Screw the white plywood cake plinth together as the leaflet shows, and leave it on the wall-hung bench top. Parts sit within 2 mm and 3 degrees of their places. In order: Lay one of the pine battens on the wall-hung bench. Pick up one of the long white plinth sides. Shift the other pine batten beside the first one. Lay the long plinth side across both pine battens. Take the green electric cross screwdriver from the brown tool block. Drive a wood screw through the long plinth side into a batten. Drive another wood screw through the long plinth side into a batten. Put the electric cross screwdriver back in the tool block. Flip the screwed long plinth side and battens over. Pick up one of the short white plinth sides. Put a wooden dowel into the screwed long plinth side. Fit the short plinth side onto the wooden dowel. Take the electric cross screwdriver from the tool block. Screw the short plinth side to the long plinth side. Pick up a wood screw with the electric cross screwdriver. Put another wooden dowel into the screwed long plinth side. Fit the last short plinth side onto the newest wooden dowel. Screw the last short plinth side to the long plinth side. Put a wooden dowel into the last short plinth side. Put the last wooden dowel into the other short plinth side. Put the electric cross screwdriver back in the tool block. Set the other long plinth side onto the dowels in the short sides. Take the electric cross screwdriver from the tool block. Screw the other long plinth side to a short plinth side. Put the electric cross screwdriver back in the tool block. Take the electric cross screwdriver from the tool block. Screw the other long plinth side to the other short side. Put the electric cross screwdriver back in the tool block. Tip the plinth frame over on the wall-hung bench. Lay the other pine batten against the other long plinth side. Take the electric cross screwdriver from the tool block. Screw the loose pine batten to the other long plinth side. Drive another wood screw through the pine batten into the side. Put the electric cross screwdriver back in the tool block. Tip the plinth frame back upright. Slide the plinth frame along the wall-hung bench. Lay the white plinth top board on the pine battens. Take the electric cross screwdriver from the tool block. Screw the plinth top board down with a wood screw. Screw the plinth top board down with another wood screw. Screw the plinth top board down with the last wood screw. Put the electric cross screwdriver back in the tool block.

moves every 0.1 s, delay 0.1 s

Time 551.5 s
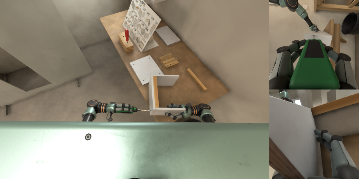C565 R551677295400501497498521598006t500487645i512507645m488512646e589622242 L494672296600501492499600499035t500526644i512473646m488474646e436628234

L514498500
L514498500
L514498499
L514497499
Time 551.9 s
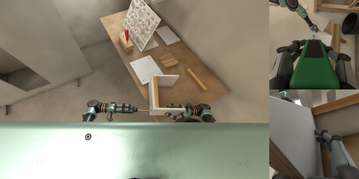C565 R551677295400501497498521598006t500487645i512507645m488512646e589622242 L494672296600501492499600499035t500526644i512473646m488474646e437628235

L514497499
hold
L514498499
hold
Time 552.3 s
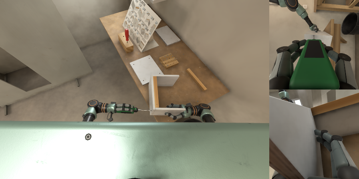C565 R551677295400501497498521598006t500487645i512507645m488512646e589622242 L494672296600501492499600499035t500526644i512473646m488474646e437628234

L514498500
hold
L514497499
L514497499
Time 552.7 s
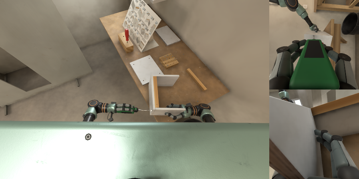C565 R551677295400501497498521598006t500487645i512507645m488512646e589622242 L495672296600501492499600499035t500526644i512473646m488474646e437628234

L514498499
L514498500
L514498500
L514497500
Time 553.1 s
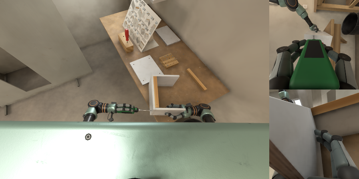C565 R551677295400501497498521598006t500487645i512507645m488512646e589622242 L495672296600501492499600498035t500526644i512473646m488474646e437628234

L514497499
L515498499
hold
hold
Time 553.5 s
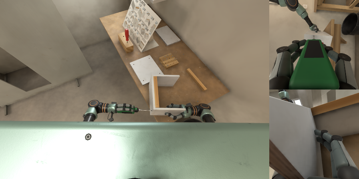C565 R552677295400501497498521598006t500487645i512507645m488512646e590622242 L495672296600501492499600498035t500525644i512473646m488474646e438628234

hold
hold
hold
hold
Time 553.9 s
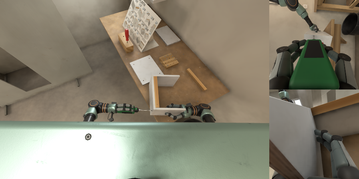C565 R552677295400501497498521598006t500487645i512507645m488512646e590622242 L495672296600501492499600498035t500525644i512473646m488474646e438628234

L515497499
hold
hold
hold
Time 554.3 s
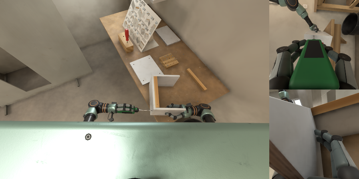C565 R552677295400501498498521598006t500487645i512507645m488512646e590622242 L496672296600501492499600497035t500526644i512473646m488474646e438628234

hold
hold
hold
hold
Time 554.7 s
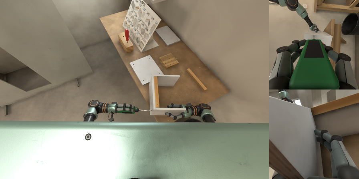C565 R552677295400501498498521598006t500487645i512507645m488512646e590622242 L496672296600501492499600498035t500526644i512473646m488474646e438628234

hold
hold
L508498500
L500498500
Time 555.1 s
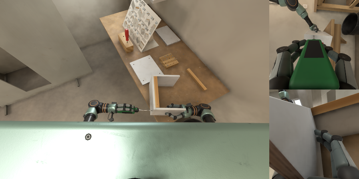C565 R552677295400501498498521598006t500487645i512507645m488512646e590622242 L496672296600501492499600498035t500526644i512473646m488474646e438628234

L488498501
L478498501
L474498501
L476499501
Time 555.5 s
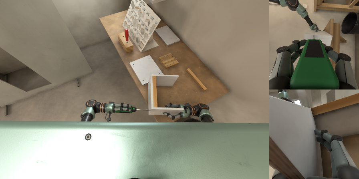C565 R548677295400500498498521598006t500487645i512507645m488512646e588623241 L490672297600501493499600499035t500526644i512473646m488474646e433628235

L483499501
L489499500
L494498500
hold
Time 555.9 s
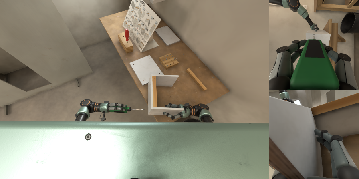C565 R548677295400500499499521598006t500487645i512507645m488512646e588623241 L483672297600501492499600500035t500526644i512473646m488474646e429627236

hold
hold
hold
hold
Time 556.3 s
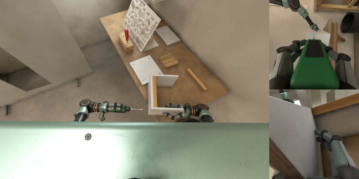C565 R548677295400500499499521598006t500487645i512507645m488512646e588623241 L482671297600501492499600500035t500526644i512473646m488474646e428627236

R500500499501499499500
R501499499503499498500
R502497499507499497500
R503495499510499496500
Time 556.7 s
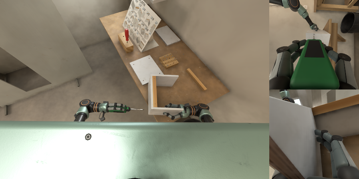C565 R549677295400502498499518598006t500487645i512508645m488512646e588623240 L482671297600501492499600500035t500526644i512473646m488474646e428627236

R505492499512499494500 L500499498
R507490499512499492500
R510488499508500488500
R511487499503500485500i500475486m500475487
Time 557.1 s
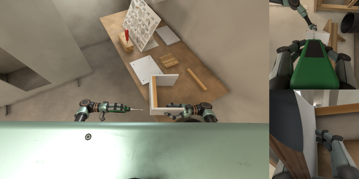C565 R551674295401512497498501600006t500487645i512509645m488510646e594620232 L482671297600501492499600500035t500526644i512473646m488474646e428627235

R512485498501501484500
R511486499501501484500
R509488499501501484500
R509489499501500484500
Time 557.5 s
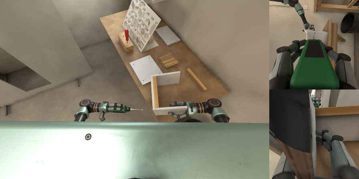C565 R555670295405532498498501600006t500487645i512509645m488509646e602614226 L482671297600501492499600500035t500526644i512473646m488474646e428627235

R509490498501500484500
R508490498501501483500
R507492498502501483500
R507493499502500484500
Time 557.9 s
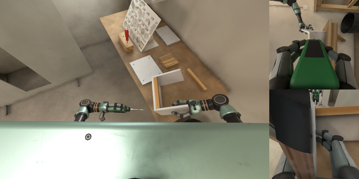C565 R559667295416554497498501600006t500487645i512509645m488509646e611606222 L482671297600501492499600500035t500526644i512473646m488474646e428627235

R507495499501500484500
R507496499501501484500
R506497499502501484500
R506498498502500483500
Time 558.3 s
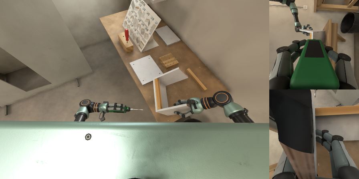C565 R562665294431572498498501600005t500487645i512509645m488509646e617600221 L482671297600501492499600500035t500526644i512473646m488474646e428627235

R506500499502500484500
R507501499501500484500i500474485m500476487
R507502499501500484500
R505504499502500484500
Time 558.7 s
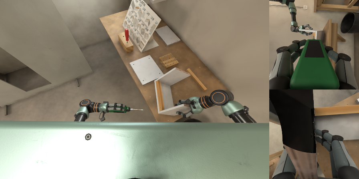C565 R566665294453588498498501600005t500487645i512509645m488510646e615602220 L482671297600501492499600500035t500526644i512473646m488474646e428627235

R498505499502501484500
R491506499502501483500
R486507499502500485500
R485507500501500486500
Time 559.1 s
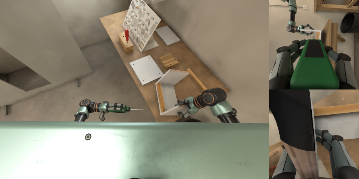C565 R566668294474596499498500600005t500487645i512509645m488510647e601612218 L482671297600501492499600500035t500526644i512473646m488474646e428627235

R486506500501501488500
R488506500501501490500 L500499500
R491505499500500492500
R493503499500500493500
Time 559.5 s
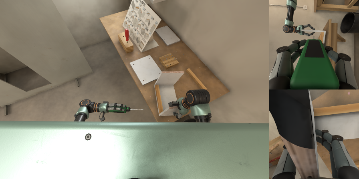C565 R561671294492600500498500600005t500487645i512509645m488510647e571623216 L482671297600501492499600500035t500526644i512473646m488474646e428627235

R495502499500500496500
R497501499500500498500
R499500499
hold
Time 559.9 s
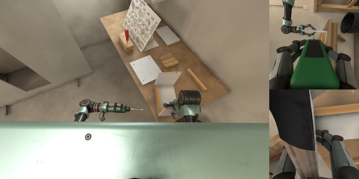C565 R559672294500600500498500600005t500487645i512509645m488510647e557624215 L482671297600501492499600500035t500526644i512473646m488474646e428627236

hold
hold
hold
R500498499
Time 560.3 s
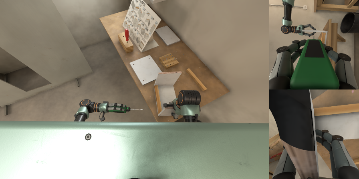C565 R558672294500600500498500600005t500487645i512509645m488510647e557624215 L482671297600501492499600500035t500526644i512473646m488474646e428627236

hold
hold
hold
R500499499t500526486i500479489m500481490
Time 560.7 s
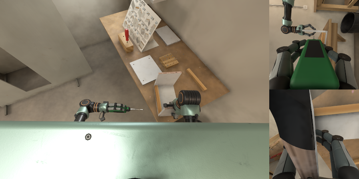C565 R558672294500600500498500600005t500487645i512509645m488510647e556624215 L482671297600501492499600500035t500526644i512473646m488474646e428627235

Rt500509496i500493497m500493497
Rt500499500i500501500m500501500
Rt500498500i500502500m500502500
R500500499t500497500i500503500m500503500
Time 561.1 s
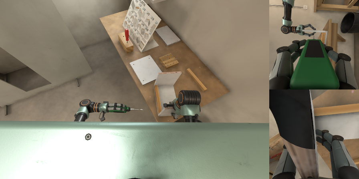C565 R558672294500600500498500600008t500486645i512510646m488511647e557624215 L482671297600501492499600500035t500526644i512473646m488474646e428627236

Rt500497500i500503500m500503500
Rt500488500i500513500m500513500
Rt500484500i500518500m500517499
Rt500487500
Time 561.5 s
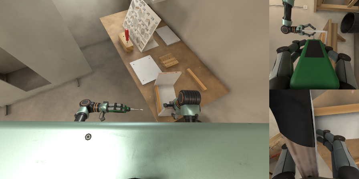C565 R558672294500600500498500600024t500478645i512518646m488519647e557624215 L482672297600501492499600500035t500526644i512473646m488474646e428627236

Rm500509500
hold
hold
Ri500501501
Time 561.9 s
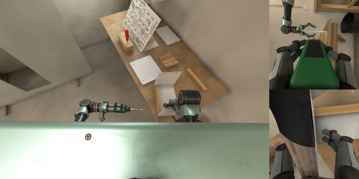C565 R558672294500600500498500600045t500468645i512530646m488530647e557624215 L482671297600501492499600500035t500526644i512473646m488474646e428627236

hold
hold
hold
hold
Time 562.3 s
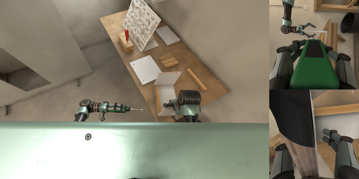C565 R558672294500600500498500600046t500468645i512531647m488531647e557624215 L482671297600501492499600500035t500526644i512473646m488474646e428627236

hold
hold
hold
hold
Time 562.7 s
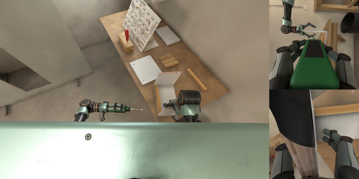C565 R558672294500600500498500600046t500468645i512531647m488531647e557624215 L482671297600501492499600500035t500526644i512473646m488474646e428627236

hold
hold
hold
hold
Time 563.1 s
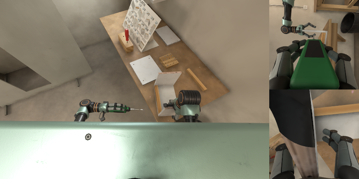C565 R558672294500600500498500600046t500468645i512531647m488531647e557624215 L482671297600501492499600500035t500526644i512473646m488474646e428627236

hold
hold
hold
R503495499
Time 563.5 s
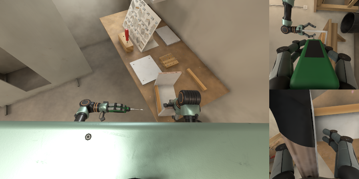C565 R558672294500600500498500600046t500468645i512531647m488531647e557624215 L482671297600501492499600500035t500526644i512473646m488474646e428627236

R508489499500499500500
R520487500500497500500
R531488500500496500500
R539490501500497500500
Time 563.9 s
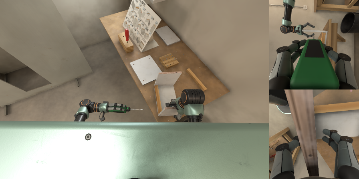C565 R562668294500600500496500600046t500468645i512531647m488531647e565624216 L482671297600500492500600500035t500526644i512473646m488474646e429627235

R542492501
R542493503
R542491507501502500500
R539489514503504500500
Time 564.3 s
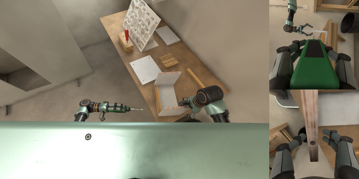C565 R581665296500600500494500600046t500468645i512531647m488531647e608608221 L482671297600501492499600500035t500526644i512473646m488474646e428627236

R535486524504506499500
R528484532506508498500
R522482538507510498500
R518482540508512498500
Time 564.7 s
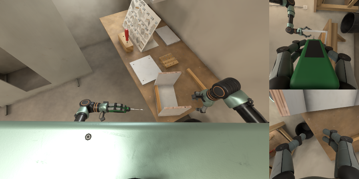C565 R595659307502600507504493600046t500468645i512531647m488531647e622597230 L482671297600501492499600500035t500526644i512473646m488474646e428627235

R516483540508512498500
R516483538507511498500
R515484535507510498500
R512486531506509498500
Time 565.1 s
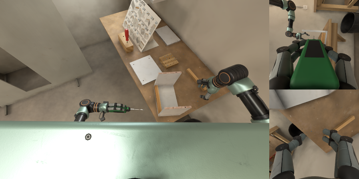C565 R602653322506599515519484597046t500468645i512531647m488531647e620600237 L482671297600501492499600500035t500526644i512473646m488474646e428627235

R510489525505507498500
R508491519504505498500
R505493513503504499500
R502495507502503499500
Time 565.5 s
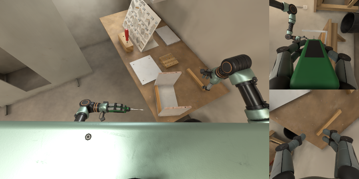C565 R607648334510597521529477593046t500468645i512531647m488531647e616604245 L482671297600501492499600500035t500526644i512473646m488474646e428627235

hold
R500499499
hold
hold
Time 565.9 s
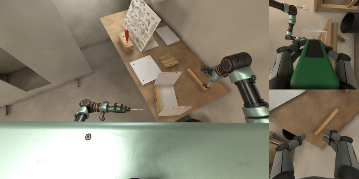C565 R607647336511597522531475592046t500468645i512531647m488531647e615605246 L482671297600501492499600500035t500526644i512473646m488474646e428627235

hold
hold
B501500500
B509500500
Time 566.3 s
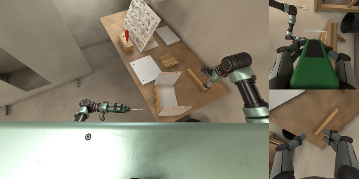C565 R607647336511597522531475592046t500468645i512531647m488531647e615605246 L482671297600501492499600500035t500526644i512473646m488474646e428627235

B524500500
B539499500
B550499499
B555499499
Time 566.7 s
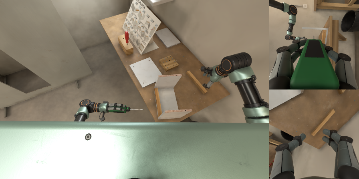C564 R608646338511597523531474592046t500468645i512531647m488531647e615605250 L482671298600501493499600501035t500526644i512473646m488474646e428627239

B556499500
B552499500
B539499500
B527499500
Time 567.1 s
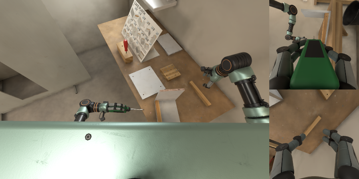C565 R607648335511597522531476592046t500468645i512531647m488531647e615605244 L482672296600501492499600500035t500526644i512473646m488474646e428627233

B511500500
hold
hold
hold
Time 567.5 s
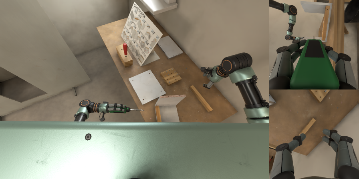C565 R607647335511597522531476592046t500468645i512531647m488531647e616604244 L482671296600501492499600500035t500526644i512473646m488474646e428627233

hold
hold
hold
hold
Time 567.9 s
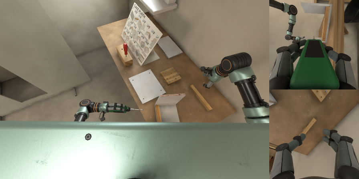C565 R607647336511597522531475592046t500468645i512531647m488531647e615605246 L482672297600501492499600500035t500526644i512473646m488474646e428627235

hold
hold
hold
hold
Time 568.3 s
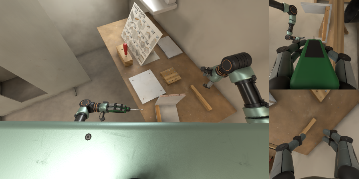C565 R607647336511597522531475592046t500468645i512531647m488531647e615605246 L482671297600501492499600500035t500526644i512473646m488474646e428627235

hold
R496503503499502500500t500506500i500493500m500494500
R491509507498503501500t500512500i500487500m500488500
R485515513497505501500t500512500i500487500m500487500
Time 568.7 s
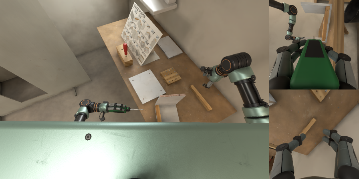C565 R606649337511597521533476592041t500470645i512528647m488528647e610609249 L482671297600501492499600500035t500526644i512473646m488474646e428627235

R481520518496506501500t500506500i500496500m500495500
R476525522495508502500t500510497i500492497m500492497
R474527524495509502500t500503500i500496500m500496500
R474527524495509501500t500510497i500491498m500491498
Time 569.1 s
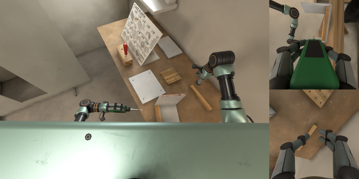C565 R600657344510598515541482590022t500480645i512519647m488519646e596617258 L482671297600501492499600500035t500526644i512473646m488474646e428627235

R476525521496508501500t500520491i500483494m500484494
R478523519496507501500t500503499i500497499m500498499
R482519517497506501500t500493503i500505502m500505502
R484517515497506501500
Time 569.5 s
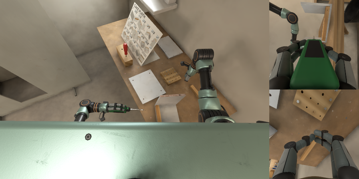C565 R590668353509599506551490585000t500496640i512506643m488507643e580619271 L482671297600501492499600500035t500526644i512473646m488474646e428627235

R486515513497505501500
R489512510498504501500
R491509508499503501500
R494505505500502501500
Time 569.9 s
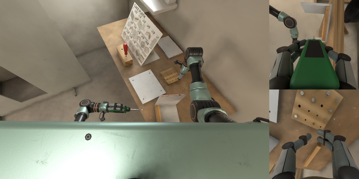C565 R583675359508600500558495581014t500484645i512515646m488515646e573616279 L482671297600501492499600500035t500526644i512473646m488474646e428627235

R496503503500502501500
R498501501500501500500
hold
hold
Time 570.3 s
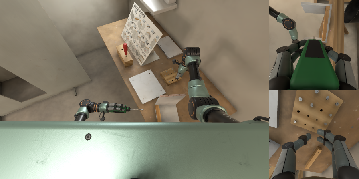C565 R581677361507600500560496580015t500484645i512515647m488515646e571615282 L482671297600501492499600500035t500526644i512473646m488474646e428627235

hold
hold
R501501499
R500504499
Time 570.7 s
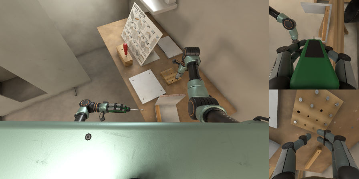C565 R581677361507600500560496580015t500484645i512515647m488515646e571615282 L482671297600501492499600500035t500526644i512473646m488474646e428627235

R500506499
R499508499
R500508498
R500507499
